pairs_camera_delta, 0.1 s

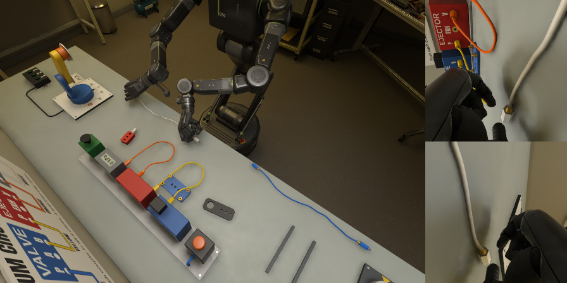R -416 -244 1116, -57 -3 82, -63 65 -41, 13, tips 17 27 106, 17 67 108, 6 43 74, -10 40 66, -22 39 60. L -71 -14 953, 60 75 27, 64 -65 41, 13, tips 17 -27 106, 17 -67 108, 6 -43 75, -10 -40 66, -21 -40 59. Base. Camera 796, -1 -57 -82

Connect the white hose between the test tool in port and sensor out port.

R: position x=+0 y=+9 z=+14 rotation rx=+1.0 ry=-0.9 rz=+0.5 grip=+1 thumb thumb_x=+0 thumb_y=+0 thumb_z=+0 index index_x=+0 index_y=-1 index_z=+0 middle middle_x=+0 middle_y=+0 middle_z=+0 ring ring_x=+0 ring_y=+0 ring_z=-1 little little_x=+0 little_y=+0 little_z=+0 | L: position x=+0 y=+9 z=+14 rotation rx=-0.9 ry=+0.9 rz=-0.5 thumb thumb_x=+0 thumb_y=+0 thumb_z=+0 index index_x=+0 index_y=+0 index_z=+0 middle middle_x=+0 middle_y=+0 middle_z=+0 ring ring_x=+0 ring_y=+0 ring_z=+0 little little_x=+0 little_y=+0 little_z=+1 | base forward=+0 left=+0 turn_left=+0.0
